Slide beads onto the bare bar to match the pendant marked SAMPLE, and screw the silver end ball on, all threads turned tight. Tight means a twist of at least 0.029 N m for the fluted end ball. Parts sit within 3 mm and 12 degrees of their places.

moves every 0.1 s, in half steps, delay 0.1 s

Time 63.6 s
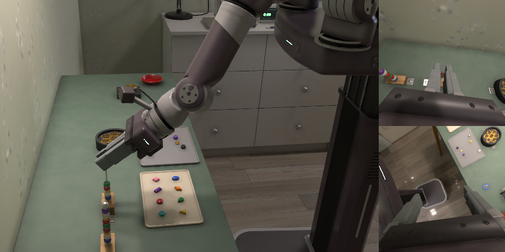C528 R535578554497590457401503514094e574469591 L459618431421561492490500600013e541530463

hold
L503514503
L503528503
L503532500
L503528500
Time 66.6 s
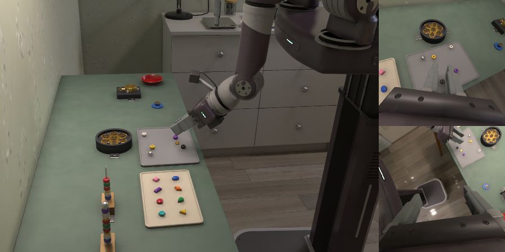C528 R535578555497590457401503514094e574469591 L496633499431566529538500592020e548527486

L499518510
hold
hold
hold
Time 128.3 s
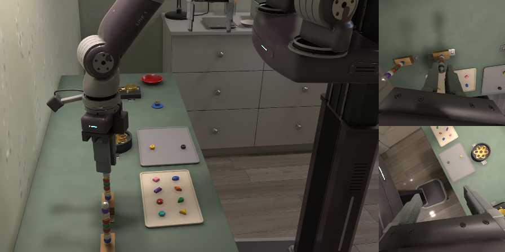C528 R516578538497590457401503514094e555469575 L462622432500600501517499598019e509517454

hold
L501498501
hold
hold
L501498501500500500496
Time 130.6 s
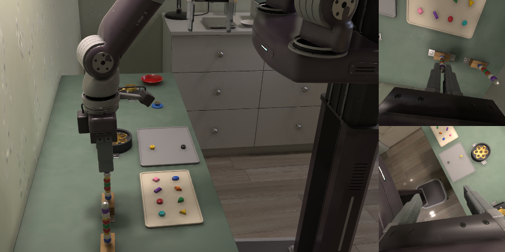C528 R516578538497590457401503514094e555469575 L462622432500600500501500400012e509518454

L501498501500610500500
L501498501500612500500
L501498501500612500500
L501498501501610501500
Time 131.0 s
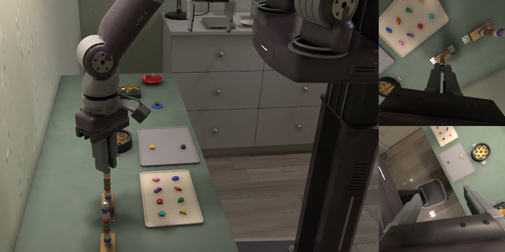C528 R516578538497590457401503514094e555469575 L462622432500600500426500432012e509518454

L501498501501612501500
L503498500500612500500
L501498501500610500500
L503498503500610500500
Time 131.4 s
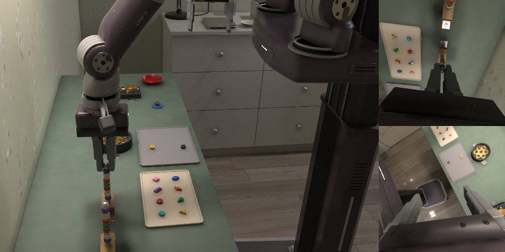C528 R516578538497590457401503514094e555469575 L462622432500600500400500509012e509518454

L503498503501612501500
L501498501501604501510
L501498501500564500507
hold
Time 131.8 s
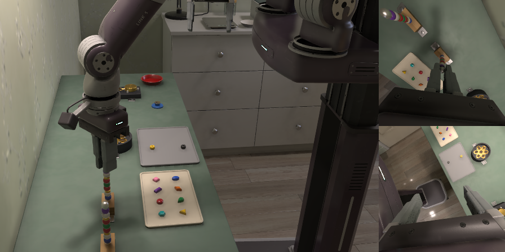C528 R516578538497590457401503514094e555469575 L462622432500600500435500576022e509518454

hold
L501496501500500500500
hold
hold
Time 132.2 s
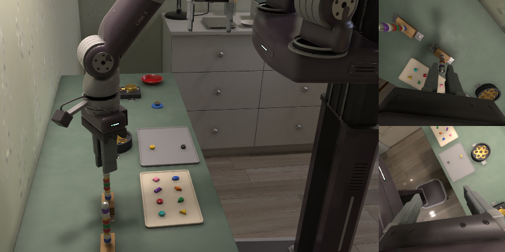C528 R516578538497590457401503514094e555469575 L462621432500600500438500579019e509518454

hold
L501498501500454500500
Re499502499 L501498501500408500500e494496497
L501498501499390501500
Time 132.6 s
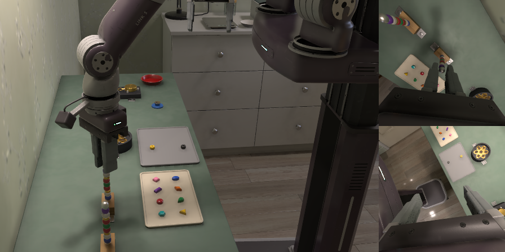C528 R516578538497590457401503514094e555469575 L462621432500600500416500554019e508517454

L503498500497388500500
L503498503499388499500
L503498503500390500500
L501498501500390500500
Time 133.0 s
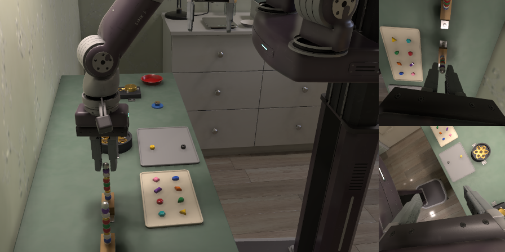C528 R516578538497590457401503514094e555469575 L462622432500600500401500484019e508517454

L501498501500390500500
L501498501497388500500
L501496501497388500500
L501496501500390500500
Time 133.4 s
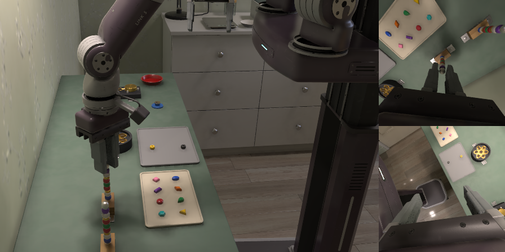C528 R516578538497590457401503514094e555469575 L462622432500600499454500411019e508517454

L501498501500390500500
L501498501500390500500
L501498501500390500500
L501498501500388500500
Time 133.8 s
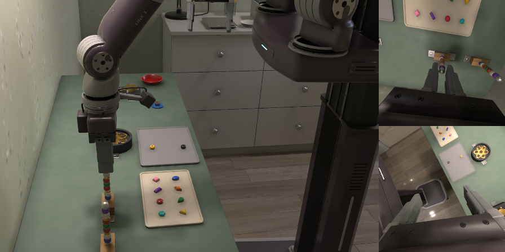C528 R516578538497590457401503514094e555469575 L462622432500600500536500407019e508517454

L503498503500390500500
L503498503499390499500
L503498503499392499500
L501498501499388501500
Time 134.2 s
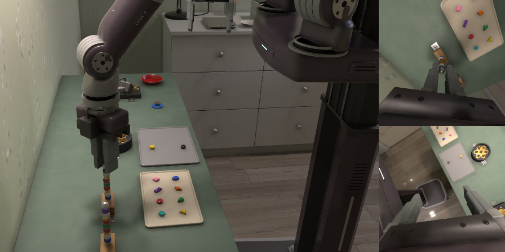C528 R516578538497590457401503514094e555469575 L462622432501600500593500463019e508517454

L501498501499390501500
L503498500500392500500
L501498501500390500500
L501498501500388500500
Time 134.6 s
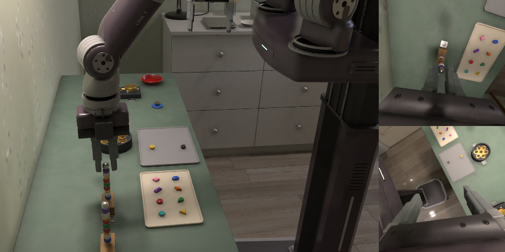C528 R516578538497590457401503514094e555469575 L462622432500600500590500544019e508517454

L503498503499390499500
L503496503499388499500
L501496501499390501500
L501498501499390501500
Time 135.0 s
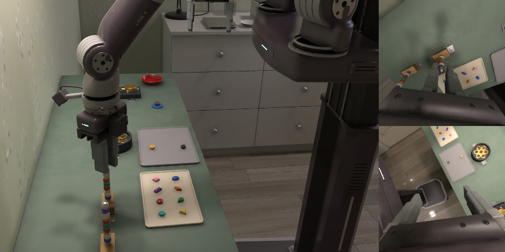C528 R516578538497590457401503514094e555469575 L462622432500600500528500596019e509517454

L501498501499396499500
L501498501499434499500
hold
hold
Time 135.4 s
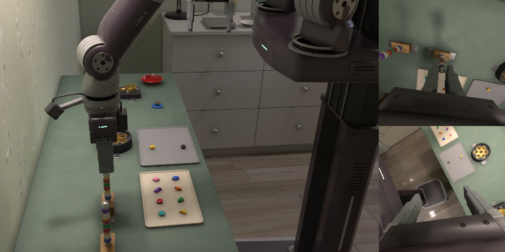C528 R516578538497590457401503514094e555469575 L462622432500600500479500598019e508517454

L501496501499500501481
hold
hold
L501498501
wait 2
L501498501500548500500
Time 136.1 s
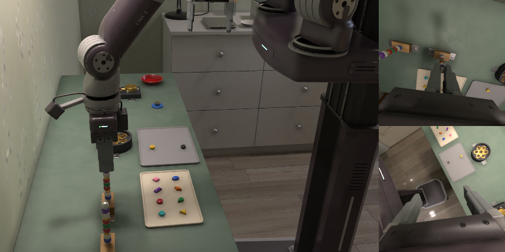C528 R516578538497590457401503514094e555469575 L462622432500600500479500598012e508517454

L501498501501594501500
L501498501501610501500
L501498501501610499500
L503498503501610499500
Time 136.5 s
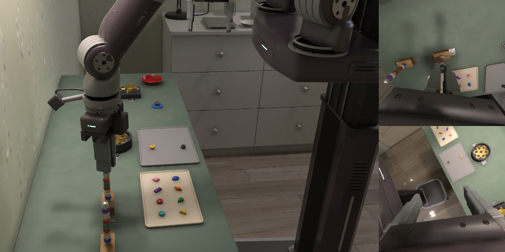C528 R516578538497590457401503514094e555469575 L462622432500600500542500591012e508517454

L503498503501610501500
L503498503501612501500
L503498503500610500500
L501498501501610499500
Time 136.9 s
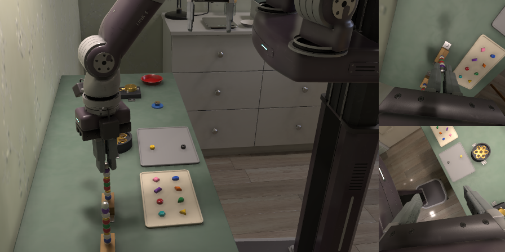C528 R516578538497590457401503514094e555469575 L462622432500600500596500529012e509517454

L501498501501610499500
L501498501500610500500
L503498503501612501500
L503498503501612501500
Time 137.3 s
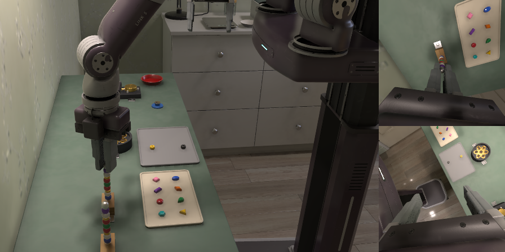C528 R516578538497590457401503514094e555469575 L462622432500600500586500449012e509517454

L501498501500608500500
L501498501500608500500
L501498501500610500500
L501498501500612500500
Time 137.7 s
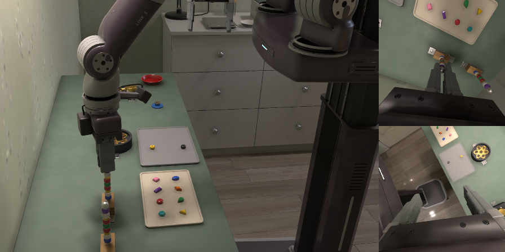C528 R516578538497590457401503514094e555469575 L462622432500600500521500402012e509518454

L501498501500612500500
L501498501501612501500
L503498503503610500500
L503498503500612500500
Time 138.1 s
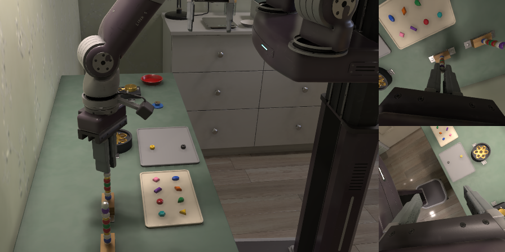C528 R516578538497590457401503514094e555469575 L462622432500600500441500419012e509518454

L501498501500610500500
L501498501500610500500
L501498501500610500500
L503498503501612501500
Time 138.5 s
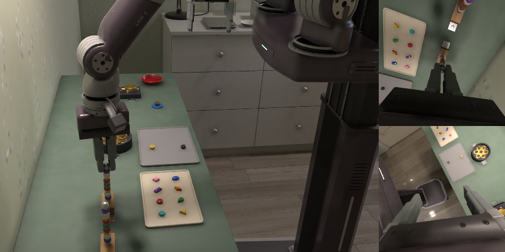C528 R516578538497590457401503514094e555469575 L462622432500600500401500489012e509518454

L503498503501610501500
L501498501500610500500
L501498501500604500500
L501498501500566500500
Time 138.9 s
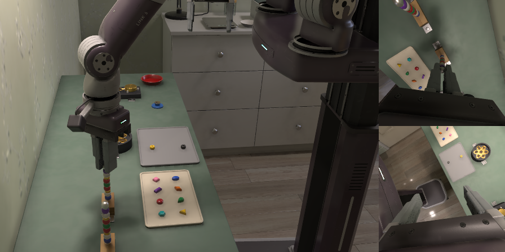C528 R516578538497590457401503514094e555469575 L462622432500600500418500558012e509518454

hold
hold
hold
L501498501500500500510
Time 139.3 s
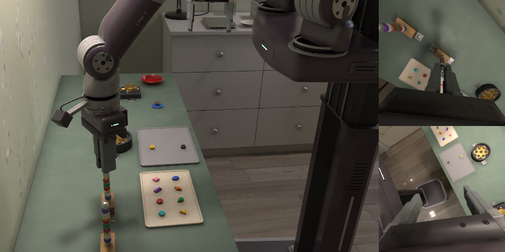C528 R516578538497590457401503514094e555469575 L462622432500600500438500579012e509518454

L501498501500500500507
hold
hold
hold
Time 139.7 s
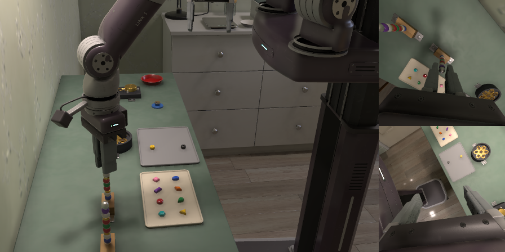C528 R516578538497590457401503514094e555469575 L462622432500600500438500579019e509518454

hold
L503496503500458500500
L503498503500416500500
L501498501500402500500
L501498501500400500500
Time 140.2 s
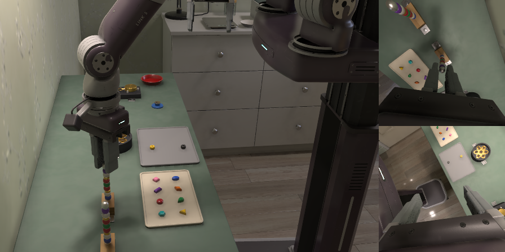C528 R516578538497590457401503514094e555469575 L462622432500600500408500540019e509518454

L501498501497400500500
L503498500497408500500
L501498501500442500500
hold
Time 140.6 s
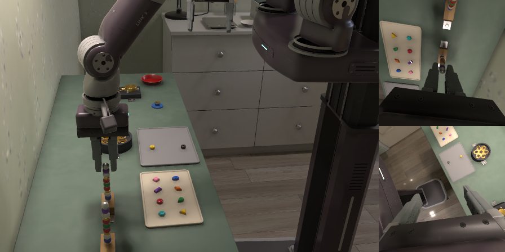C528 R516578538497590457401503514094e555469575 L462622432500600500402500479019e509518454

hold
L501496501500500500481
hold
hold
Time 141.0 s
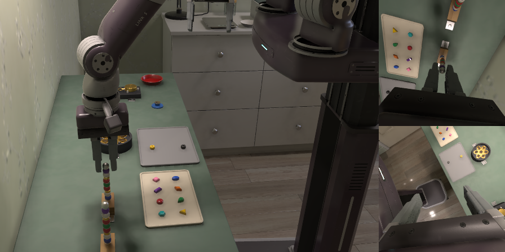C528 R516578538497590457401503514094e555469575 L462622432500600500403500477012e509518454

hold
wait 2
Re499502499 L503498503500542500500e496494499
L503498503500584500500
L501498501500600500500
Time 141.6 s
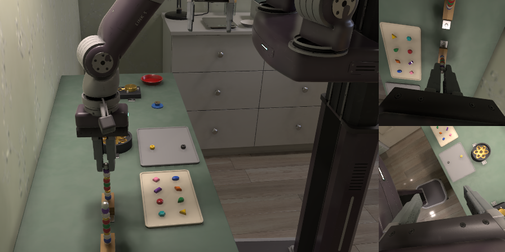C528 R516578538497590457401503514094e555469575 L462622432500600500400500507012e508517454

L501498501501602501500
L501498501501600501500
L503498500500594500500
L503498500500558500500
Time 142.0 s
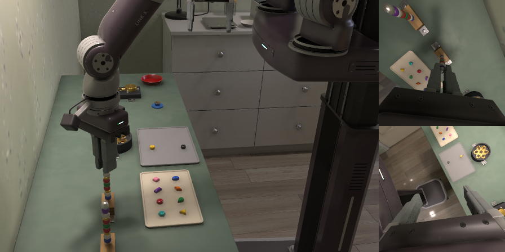C528 R516578538497590457401503514094e555469575 L462622432500600500431500572012e508517454

L503498503500522500500
hold
hold
L501498501500500500518
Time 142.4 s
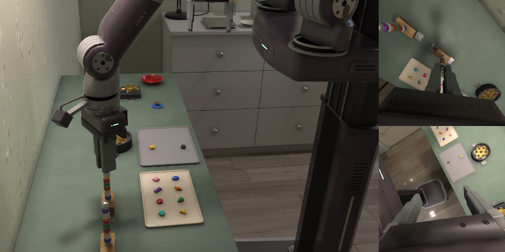C528 R516578538497590457401503514094e555469575 L462622432500600500438500579012e508517454

hold
hold
hold
L501494501
L503472503
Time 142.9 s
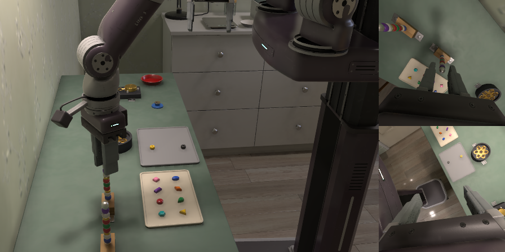C528 R516578538497590457401503514094e555469575 L462622432500600500438500579030e508517454

L507448504
L520428510
L533420517
L532432515
